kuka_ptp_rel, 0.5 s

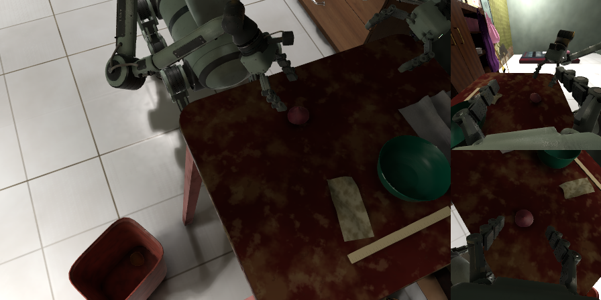R joints 51 25 -41 117 -128 92 17, 562 7 705, 44 46 -77, 72 -69 0, 90. L joints 44 39 -9 79 -57 86 -49, 614 205 840, 13 -99 -7, -98 -14 16, 116. Torso joints 121. Camera 1017 -395 1489, -41 21 -89, 40 92 4

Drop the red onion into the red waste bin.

R: PTP_REL {A1 -3.54, A2 -2.82, A3 -5.25, A4 -6.99, A5 -6.50, A6 -8.14, A7 -2.61}
